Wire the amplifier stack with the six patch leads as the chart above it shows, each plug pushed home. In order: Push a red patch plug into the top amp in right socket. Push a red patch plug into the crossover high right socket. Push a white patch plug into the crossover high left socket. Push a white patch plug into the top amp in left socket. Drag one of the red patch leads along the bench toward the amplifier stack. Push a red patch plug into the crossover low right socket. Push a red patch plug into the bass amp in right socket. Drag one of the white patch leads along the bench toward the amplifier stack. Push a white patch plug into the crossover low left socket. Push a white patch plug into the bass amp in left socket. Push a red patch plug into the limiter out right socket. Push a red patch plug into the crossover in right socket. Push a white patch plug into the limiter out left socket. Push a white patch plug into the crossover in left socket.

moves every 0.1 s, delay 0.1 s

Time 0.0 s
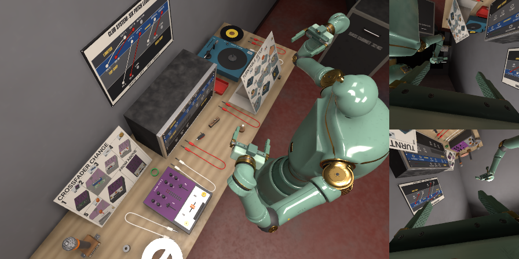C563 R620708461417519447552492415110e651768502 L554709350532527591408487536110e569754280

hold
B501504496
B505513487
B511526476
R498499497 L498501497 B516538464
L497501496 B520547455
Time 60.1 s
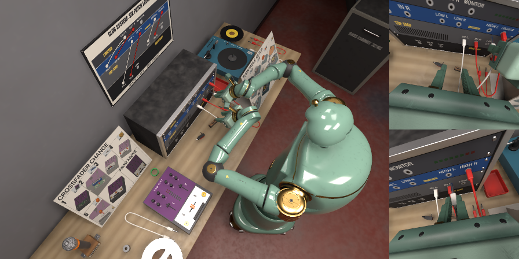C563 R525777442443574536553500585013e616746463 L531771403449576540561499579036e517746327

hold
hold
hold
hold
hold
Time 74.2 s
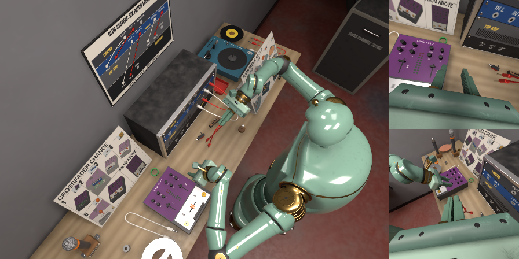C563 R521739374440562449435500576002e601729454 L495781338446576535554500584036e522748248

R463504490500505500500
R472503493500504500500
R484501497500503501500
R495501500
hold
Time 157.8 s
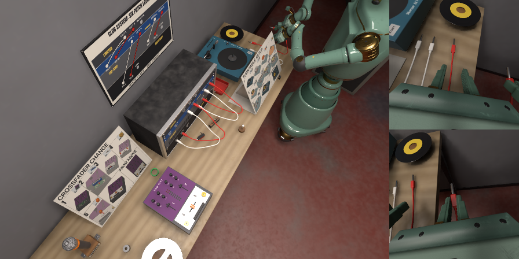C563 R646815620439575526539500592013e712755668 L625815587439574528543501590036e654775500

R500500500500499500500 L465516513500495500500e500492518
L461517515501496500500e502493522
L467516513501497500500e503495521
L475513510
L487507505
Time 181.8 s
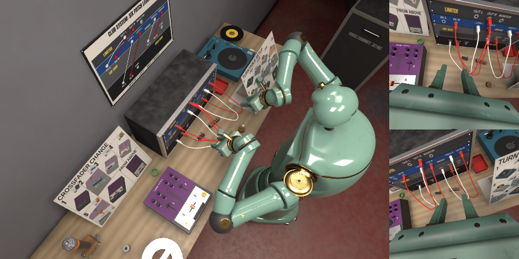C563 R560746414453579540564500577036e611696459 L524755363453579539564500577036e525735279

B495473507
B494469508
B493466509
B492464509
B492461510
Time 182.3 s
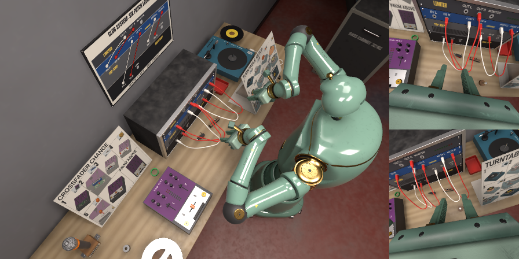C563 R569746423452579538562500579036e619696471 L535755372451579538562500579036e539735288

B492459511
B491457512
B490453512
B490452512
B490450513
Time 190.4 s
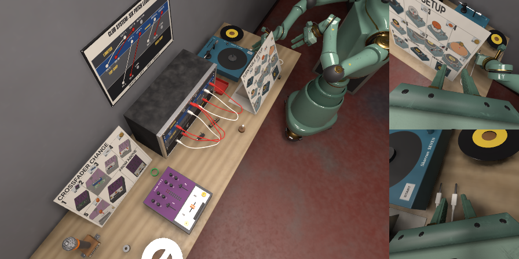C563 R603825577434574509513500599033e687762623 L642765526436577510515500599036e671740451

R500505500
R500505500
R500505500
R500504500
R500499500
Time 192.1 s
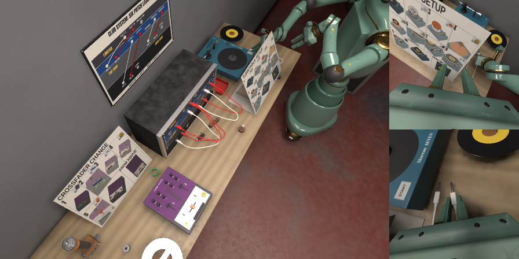C563 R602827577434574510514500599013e687763621 L642765526436577510515500599036e671740451

R513481508 L505513525500499501500
R522478516499499500500 L507518538
R530481522 L508522545500499501500
R535488526500499500500e515493543 L507526546500499501500e488514549
R537493528e519494541 L505529544501499501500e493521547
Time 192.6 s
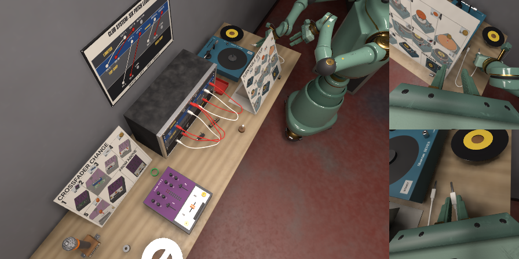C563 R613818584433574508513501599013e692760640 L645774543435576508513501599036e664743472

R539496529501499500500e522496540 L500533541501499501500e499527541
R540496529 L495537537501499501500
R539497529500499499500 L490541532
R539497529500499499500 L486543527501500501500
R539497528500499500500 L483545523
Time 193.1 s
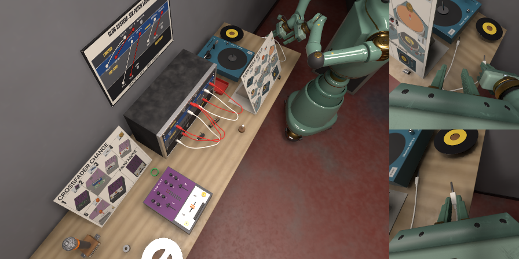C563 R636816601433574507511500599013e705758660 L641797564435575506510500599036e665758490

R537496527500499500500e531492530 L482543521500500501500
R531497522e526491524 L485535516500500501500
R522498516501499500500 L489525512
R512499508 L494514505501501501500
R504499503 L498505501
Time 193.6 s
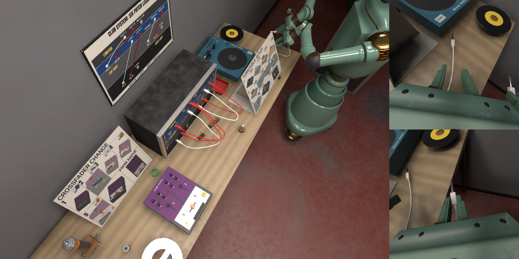C563 R649815612433574506509500600013e717755671 L634813572433574506510501600036e669766497

hold
hold
hold
hold
hold
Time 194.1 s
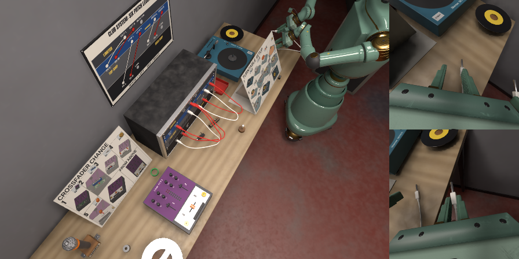C563 R649814612433574506509500600013e718755671 L634813571433574507510500599036e669766497

hold
hold
L512499507500503500500
L524499514500506500500
L529500517500507500500e502502509
L525500515500507500500
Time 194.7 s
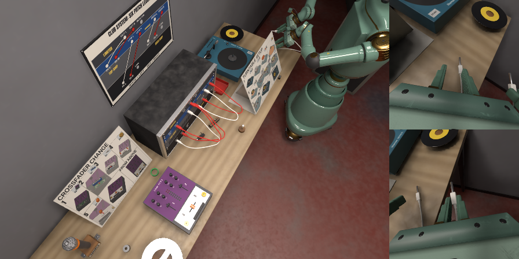C563 R649814612433574506509500600013e718755671 L640813575434574511516500599036e670767499

L515499509
hold
L501500500
hold
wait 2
L494506501
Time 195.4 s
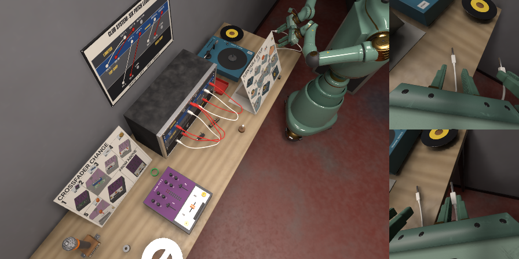C563 R649814612433574506509500600013e718755671 L645813579435574514521500598036e670767501

L487513502
L481518504
L478519505
L480516504500501500500
L485511503
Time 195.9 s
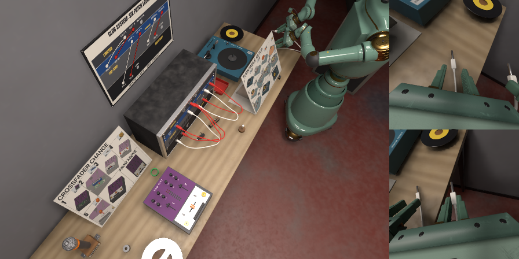C563 R649814612433574506509500600013e718755671 L636822580435574513521500598036e671768503

L491506502
hold
hold
hold
hold
L500501500
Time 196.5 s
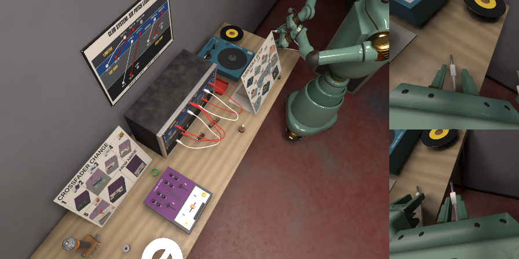C563 R649814612433574506509500600013e718755671 L633824581435574514521500598036e671768503

L500504500
L500505500
L500504500
L500504500
L501505500
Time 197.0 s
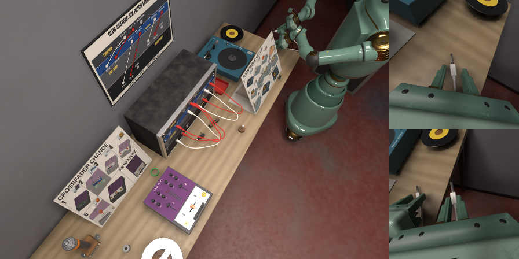C563 R649814612433574506509500600013e718755671 L633827581435575514521500598036e672770504

L501505500
L500499500
hold
hold
hold
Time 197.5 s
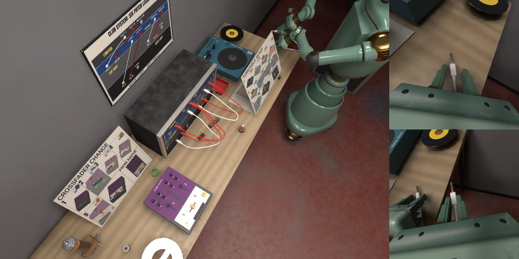C563 R649815612433574506509500600013e718755671 L633827581435574514521500598036e672770504

hold
hold
L501500499500500500464
hold
hold
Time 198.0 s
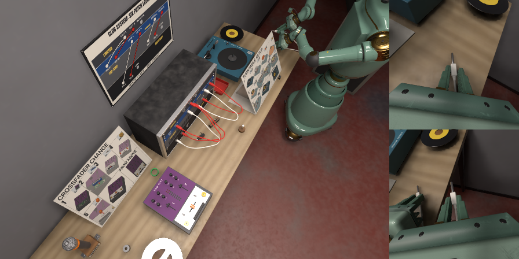C563 R649814612433574506509500600013e718755671 L633827581435574514521500598013e672770503

L500500500
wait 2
R503489495 L503486498
R506476490500501499500 L506472496
R508464485 L509461490500499500500e491487488
R509458482500501499500 L512457483e490484484
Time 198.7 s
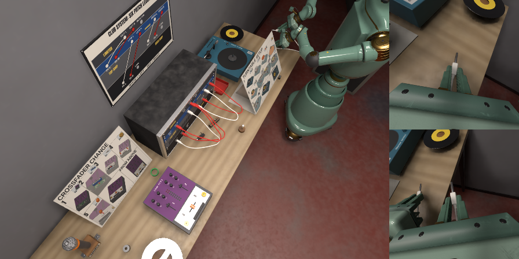C563 R651808609434574507510500600013e715752671 L635819580435575514521500598013e670767500

R510455481500502498500 L514454477499499499500e490483480
R511454480 L514453474499498498500e491482479
R511454480500501498500 L515454473e491480481
R511454481499502498500 L515453474499498499500e491476482
R511454481 L515454474499498498500e491471483
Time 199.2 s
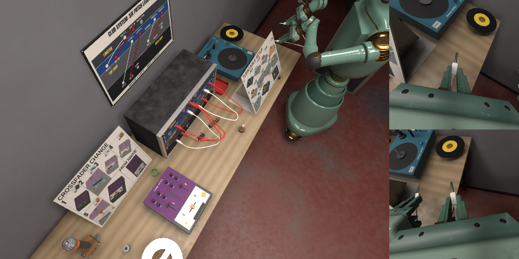C563 R656784599436576508511500599013e706740665 L642795568436576513520499598013e665757489

R510453480500501499500 L515453473e492464483
R511454480500501498500 L515453472499499499500
R511454480500502498500 L514453473499498498500
R511454481 L515453473
R511455482500501498500 L515453473499498498500
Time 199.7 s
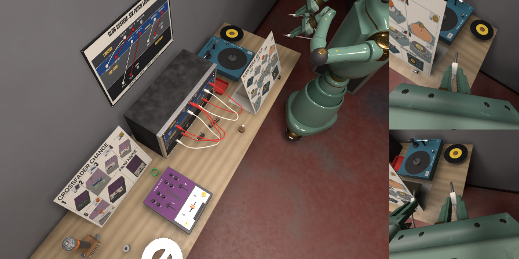C563 R662758589437577509514500599013e699716656 L651767552437577512517499598013e662735479

R509463484 L516453473e507450479
R507473488499501499500 L515454474499499498500e510456479
R504486494 L512462478e510464482
L509471484499499499500e510473487
R500499500 L506484492e506484493
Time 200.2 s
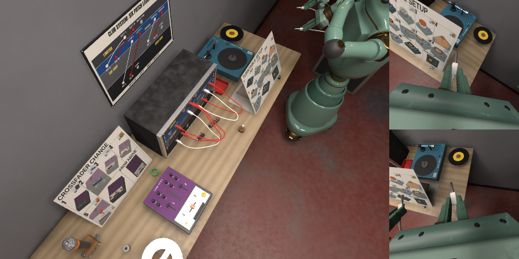C563 R665746584439579510516500599013e700704651 L657748541439578510516500599013e667714469

L502494497
L500499499
R500499500
hold
hold
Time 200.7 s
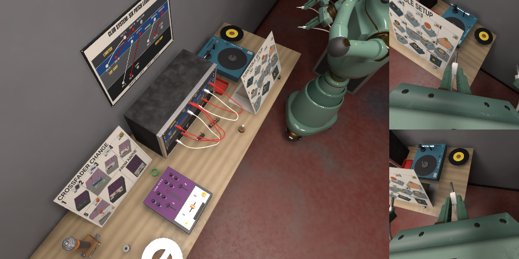C563 R665746584439579510516500599013e700704651 L658745540439579510516500599013e667713468

hold
B500501500
B501504499
B502508498
B503513497
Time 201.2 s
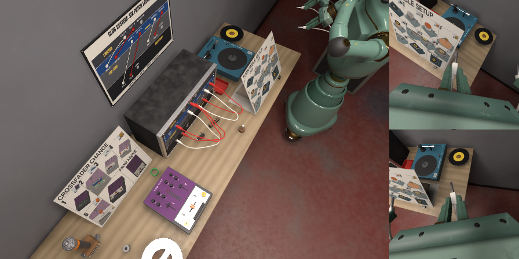C563 R664746582439579510516500599013e700705649 L657745538439579510516500599013e666713467

B503518496
B504522495
B505526493
B506530492
B508535492
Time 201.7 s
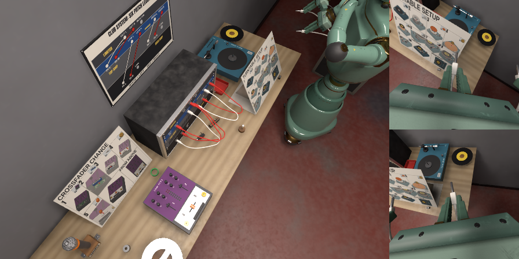C563 R661746573439579511518500598013e698705639 L653745529439579511518500598013e660713457

B508538491
B509542490
B510545489
B510549488
B511553488
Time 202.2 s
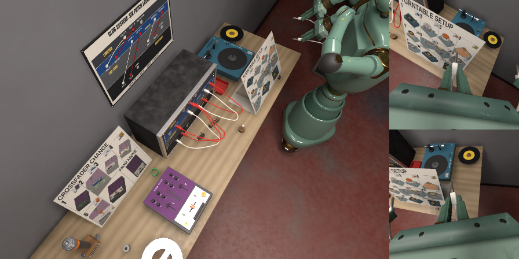C563 R653746555440579513522500598013e693705619 L644745511440579513522500598013e649713439

B512556487
B513559486
B513561485
B513563485
B514565484
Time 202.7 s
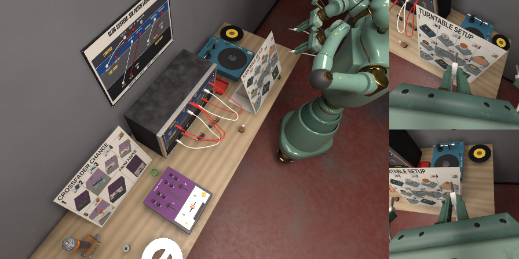C563 R642746530440579516527500596013e685705593 L630745487441579516527500596013e631713415

B514566484
B515569484
B515570483
B516572483
B515571483
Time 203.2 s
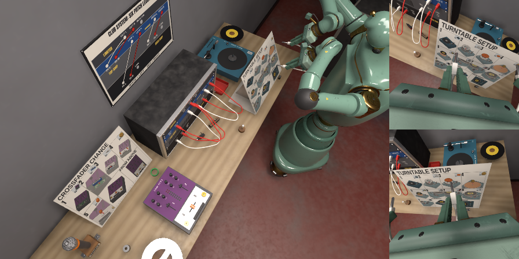C563 R627746502441579520533500595013e674705562 L613745460442579520533500594013e609713388

B515572483
B516572483
B516573482
B515572483
B515571483
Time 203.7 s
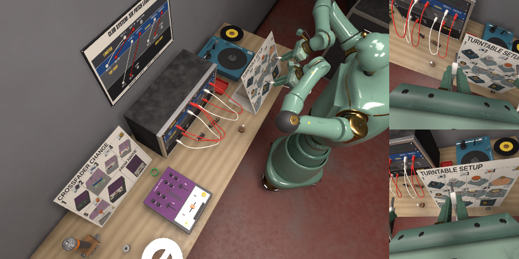C563 R610746475443579524539500592013e661705531 L593745433443579524539500592013e585713362

L501499500 B515569483
B515569483
B515567484
B514566485
B513563485
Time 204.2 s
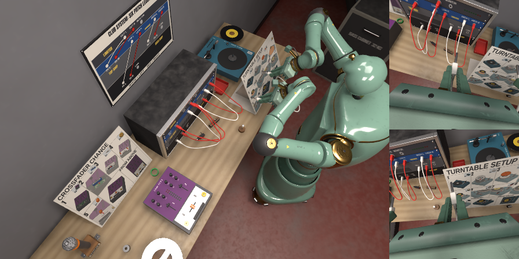C563 R590746447445579528545500589013e646705503 L570745407445579528545500589013e560713338

B513560486
B513558486
B512555487
B511552488
B510549488
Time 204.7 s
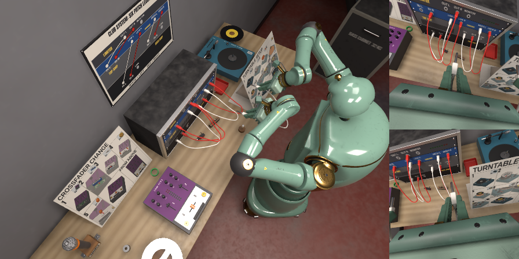C563 R576746429446579530549500587013e632705480 L554745390446579530549500587013e538713320

B510546489
B509542490
B508538491
B507535491
B506531492
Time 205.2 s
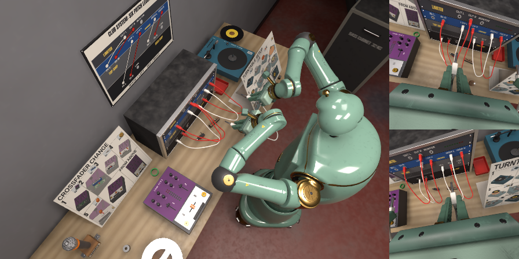C563 R564746415447579532552500585013e622705464 L541745377447579532552500585013e522713307

B505526494
B505522495
B504517496
B502513497
B501508498
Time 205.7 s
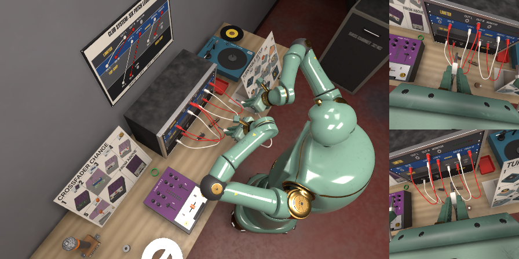C563 R557746408448579533554500584013e617705456 L534745371448579533554500584013e514713301

B501504499
hold
hold
hold
hold
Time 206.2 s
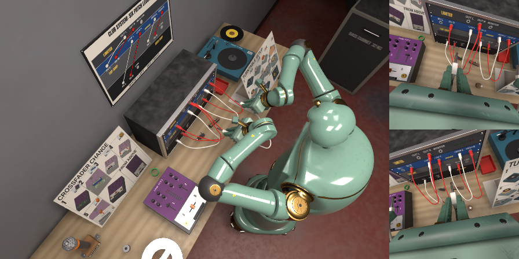C563 R557746408448579533554500584013e616705455 L533745370448579533554500584013e513713301

hold
R488504500 L491506501
R474509499501500501500 L480513501501500501500
R460514498 L469521502
R453517498501500502500 L463524502502500502500e492549487
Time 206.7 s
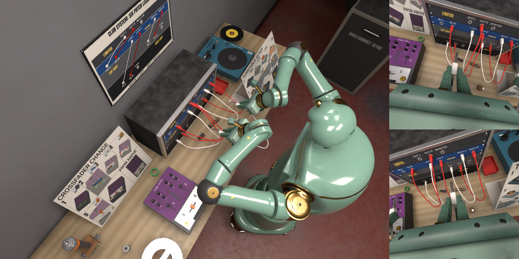C563 R544750407448578534554500584013e610709453 L524752371447578534554500584013e511722298

R451518499501500503500 L461525503502500503500
R451517499502499503500e472531486 L460526503
R451517498502499503500e473531484 L460526503501501503500
R450518498502500503500e474530481 L460526502502501503500
R451518498501500503500 L460526502502500503500
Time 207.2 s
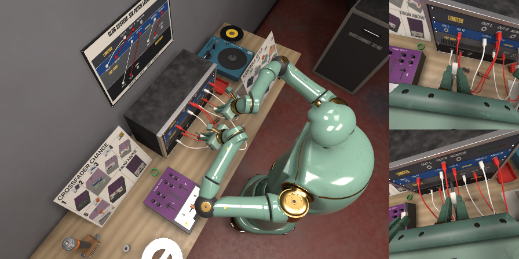C563 R521759407445576536554499584013e594724444 L504765372445576535554500584013e510747290

R453516498501499503500 L460525503502500503500
R461514499501499503500 L461524505
R471510499 L464520507502501502500
R484505499501499502500 L470512509
L478504510
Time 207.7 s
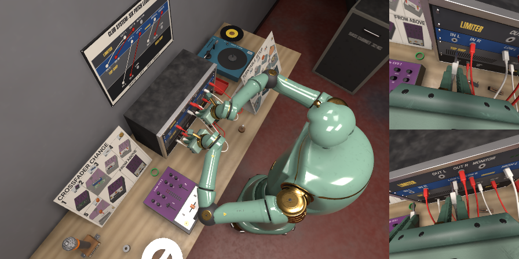C563 R502766406443574537554500584013e587732435 L484777375443573537555500584013e513758287

L489499507
L497498503
hold
hold
hold
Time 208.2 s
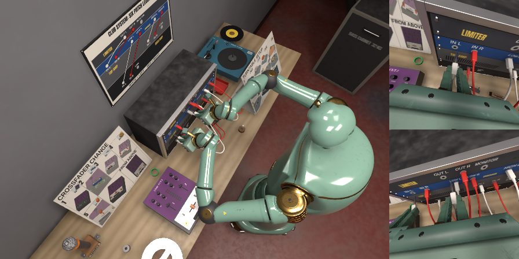C563 R502766406442573537553500584013e587732435 L481777376443573538555500584013e513759288

hold
L496499500
L490499499
L488499501
L489499503
L491499505
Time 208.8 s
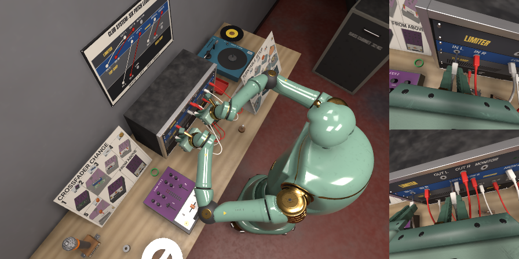C563 R502766406442573537553500584013e587732435 L477777377443573538555500584013e513758288

L491499506
L491500506
L490500507500500501500
L489500507
L488500508
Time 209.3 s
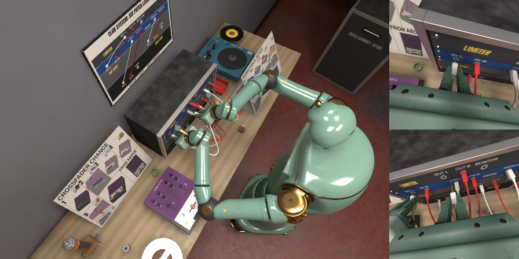C563 R503766405442573537553500585013e587732435 L472777380443573537555500584013e513758292

L486501509
L487501508
L490501506
hold
L490501506
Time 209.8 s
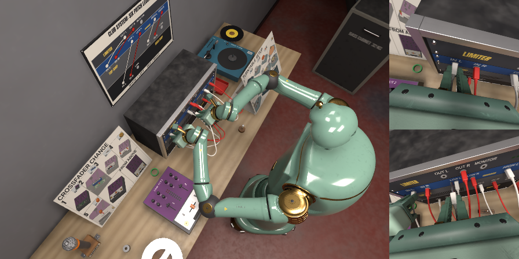C563 R503766405442573537553500585013e587732435 L471777381443574537555500584013e513757294

hold
L491501506
L496501502
L501501499
L502501499
hold
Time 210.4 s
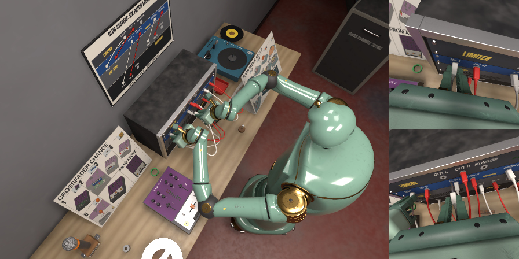C563 R502766406443573537554500584013e587732436 L471777381442573537554500584013e513758293

L502500500
hold
L502500499500500500517
hold
L501499500
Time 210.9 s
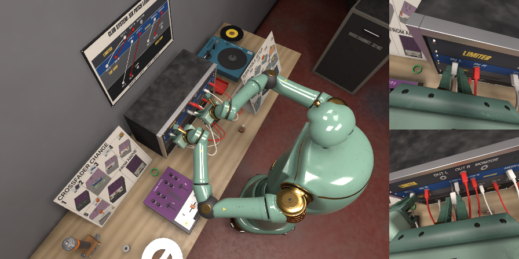C563 R502766406442573537553500584013e587732435 L471777381442572537554500584030e513758292

L500499500
hold
hold
hold
R501499490 L508490495
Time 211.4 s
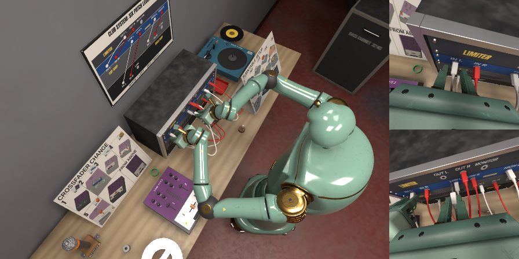C563 R502766406442573537553500585013e587732435 L471777381442572537554500584030e513758292

R500499483 L516482488
R494499488 L523479478500501499500
R488499498 L527480470499502498503
R491500502 L528484464498503498500
R497500502 L528489460498503498500
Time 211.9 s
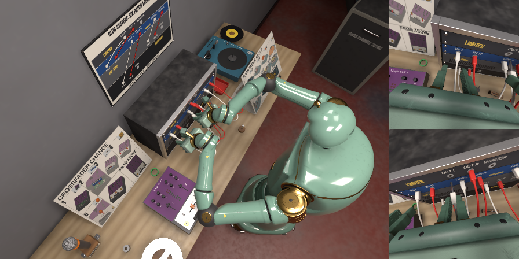C563 R499766402443573537553500584013e584732431 L485767366444574539557500582033e512754281

L529491458499503497500
L528491459498503497503
L523493466498503497500
L517495476
L510497487499501499500
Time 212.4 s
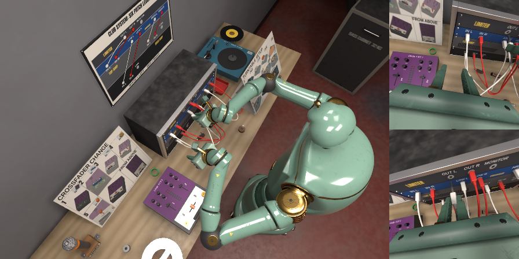C563 R499766402442573537553500585013e584732431 L497763349449576540561500579036e516748262

hold
hold
L500500500
hold
hold
R500499499
